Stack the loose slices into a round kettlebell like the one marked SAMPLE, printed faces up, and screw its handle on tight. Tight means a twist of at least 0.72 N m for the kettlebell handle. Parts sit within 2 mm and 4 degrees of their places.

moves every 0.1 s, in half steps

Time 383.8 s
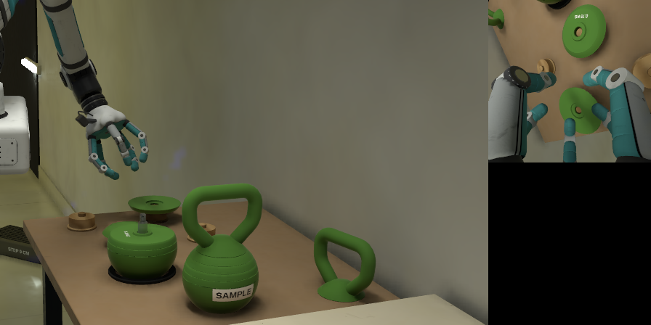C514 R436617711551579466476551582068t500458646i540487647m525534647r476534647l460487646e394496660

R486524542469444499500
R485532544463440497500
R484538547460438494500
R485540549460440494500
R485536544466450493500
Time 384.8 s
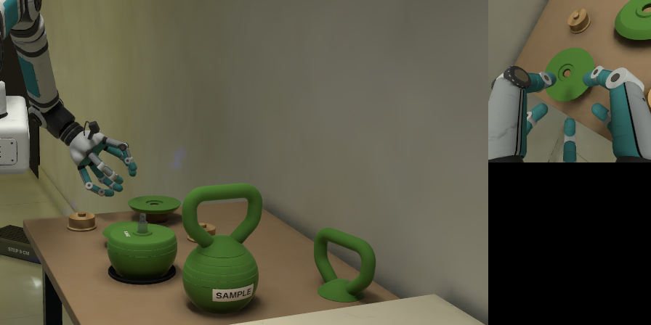C514 R431631731576561478441579516068t500458646i540487647m525534647r476534647l460487646e384521671

hold
hold
R498510496
R500524496
R501540497
R504544498
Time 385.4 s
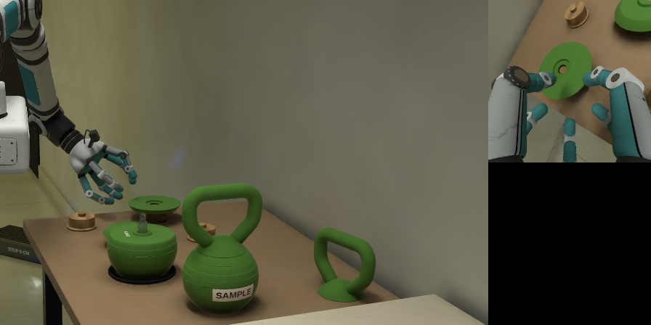C514 R431637731576561478441579516068t500458646i540487647m525534647r476534647l460487646e384525672

R515536493
R528522489
R537508485
R542504485
R539502489
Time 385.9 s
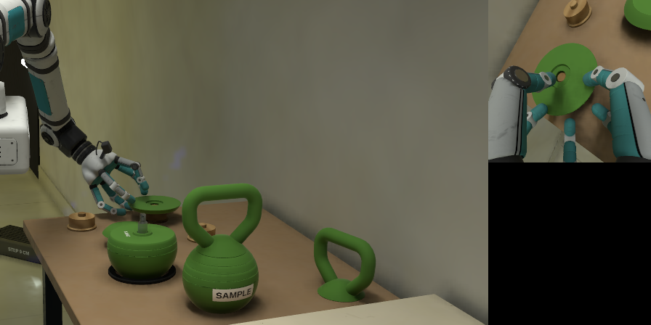C514 R439642728576561479441579516068t500458646i540487647m525534647r476534647l460487646e388529672

R530504488
R518508492
R506510495
R501512497
R500514496
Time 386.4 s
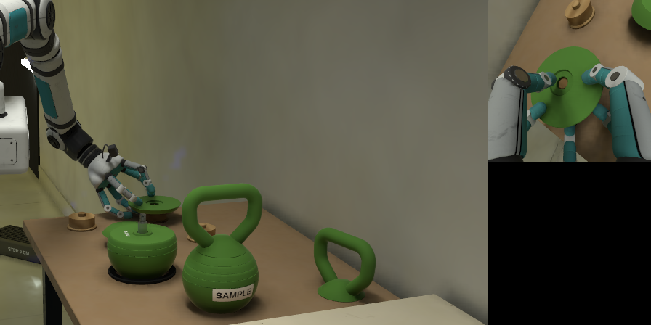C514 R442644728576561479441579516068t500458646i540483646m525534647r476534647l461483646e390530672

Ri500504500l498504501
Rt500501500m499499500r501498500l499505501
R505510496t500504500i497506500m497496500r503495500l502506501
hold
Rt500504500m497496500r503495499l503506500
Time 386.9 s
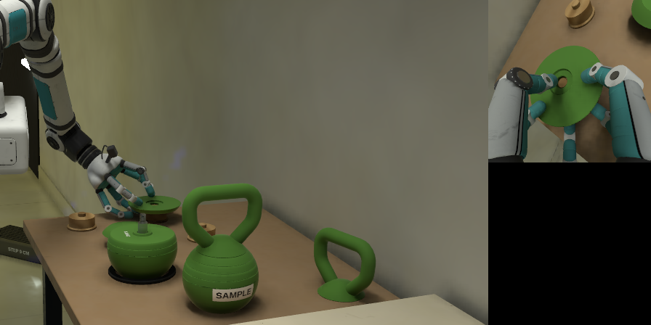C514 R442644728577560479442580516060t500461646i540482647m523531647r478530647l462482647e390531672

Rt500504500m497496500r503495499l503506500
Rt500504500m497496500r503495500l504507500
Rt500504500i501505500m497496500l503507500
R504510494t500504500m497496500r503497500
Rt500504500m497496500r503496500l504507500
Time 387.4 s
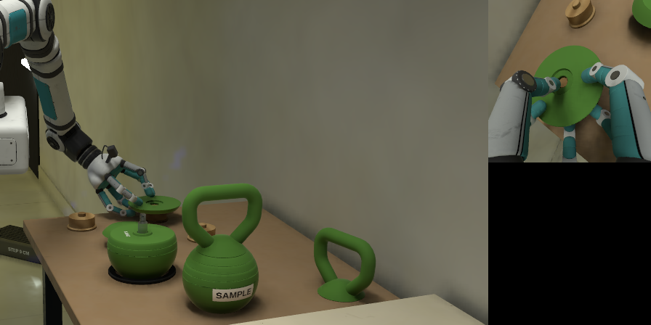C514 R442644728577560479442580516047t500467646i541482646m519525647r482524647l463482647e390531672

Rt500504500i501504500m497496500r503496500
Rt500504500m497496500r503496500
Rt500504500i501504500m497496500r503496500l504507500
Rt500504500i502504500m497496500r503496500l504508500
Rt500504501m497496500r503496500
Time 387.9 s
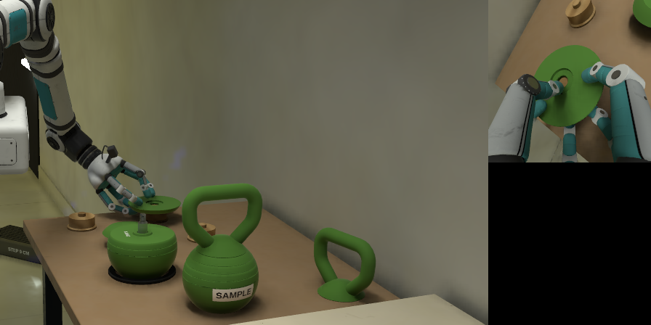C514 R442644728577561479442580516034t500473646i541482646m515520647r486519647l464481647e390530672

Rt500504501m497496500r503496500l504508500
Rt500505500m497496500r503496500l505508500
Rt500506500i502504501m497496500r503496500
Rt500506500m497496500
Rt500506500m499499500r500499499l506509499
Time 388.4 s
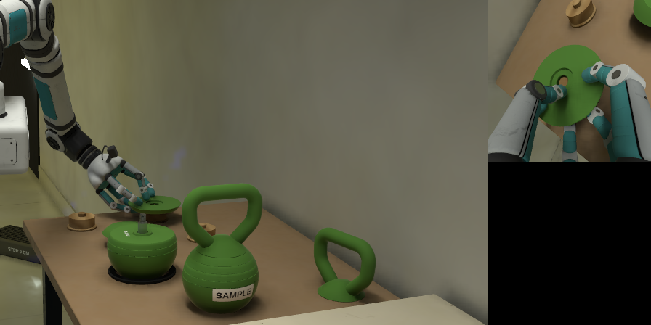C514 R442644728577561479442580516022t500481647i542482646m511516648r489516648l465481648e390530672

Rt500506500m500500499r500500499
Rt500506500m500500499
Rt500501499
Rl506509499
Rl506509499
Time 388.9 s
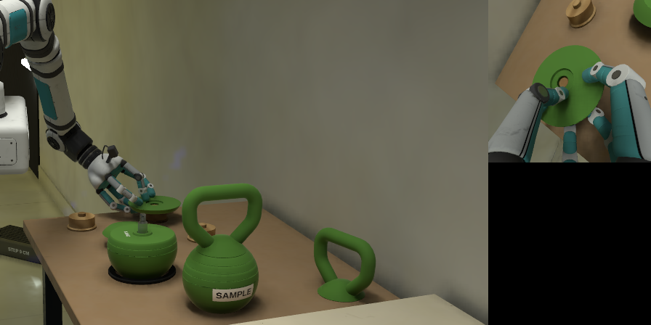C514 R442644728577560479442580516022t500484647i542482646m511516647r489517647l466481648e390531672

hold
hold
hold
Rl506510499
hold
hold
Rl507510498
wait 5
Rt500506497i493507498m494492495r505492495l511511495
Rt500517490i476512491m485479484r515478484l527517486
Rt500526481i462517481m478469470r522469470l539523474
Rt500527480i462518479m479467468r523467467l535523475
Rt500526480i481515490m480467467r521467466l515518490
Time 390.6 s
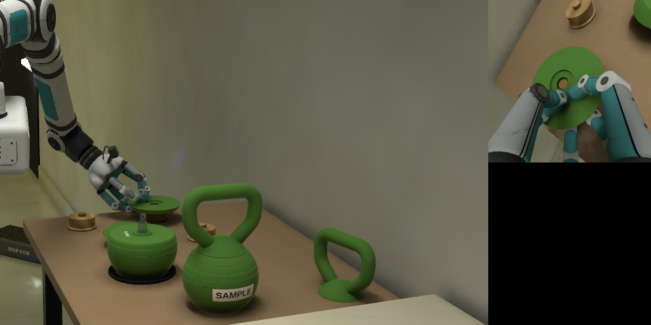C514 R443644728577560479442580516013t500489643i513490634m507514645r493514645l489488637e390531672

Rt500524482i505507505m480466465r520467465l508516495
R499508494i507507507r520466465l507516496
Ri508507507m479466464r520466464l506517496
hold
R501508493t500525481i510508507m479466463r520465463l505518497
hold
R503502492t499525480i512509508m479465462r520465461l504519497
R503494492i513510508m479465461r520464460l503520497
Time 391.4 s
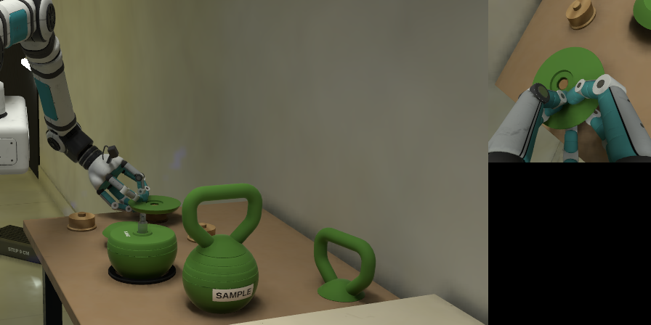C514 R443644727577560479442580516012t500489643i513490635m507514645r493514645l489488638e390531672

R504484494
R506476495t499525480i514511507m479465460r520464459l502520497
R510470493t499526479i513512507l501521497
R511468495t499526479i512513505r520466462l501522496
R509472496t499526479i507515502m480467463r518468466
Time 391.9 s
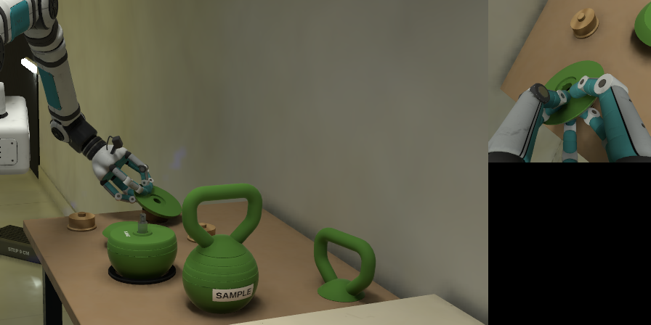C514 R446637726576561478441579516008t500489644i519489641m505511642r493510642l488487640e391524671

R505478498t499527478i502516498m481469466r518469468
R501484497t499527477m483470468l501523495
hold
hold
R497492499
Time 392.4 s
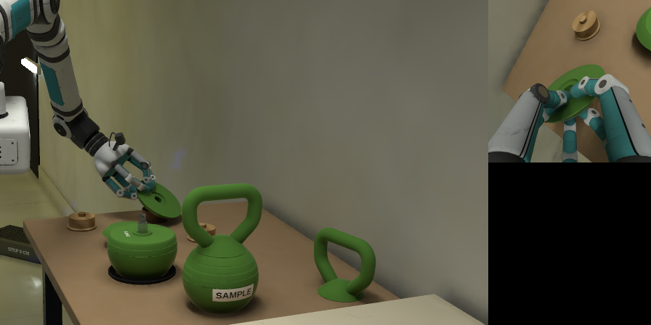C514 R446636726575562479440578516008t500489644i519490641m505511642r493510642l488488640e392521670

R497492499502500499500t499527477i501515497l500523495
R497484499505504498500
R495470498510508498500t499527477m484469468l500524496
R491454500522518496500
R489440501535530495500
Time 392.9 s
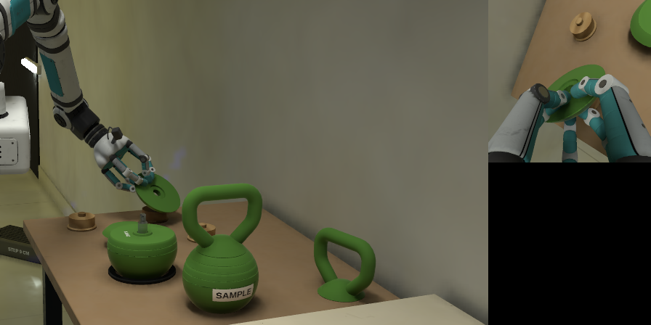C514 R445630727574564479443576532008t500489644i519490641m505511642r493510642l488488641e392517669

R491442500549544491500t499527477l499525496
R495452498562556487500t499527476m484468468
R499464498570564485500t499527476l498525496
R501468497572568485500t499527476
R500474496573568482500t499527476
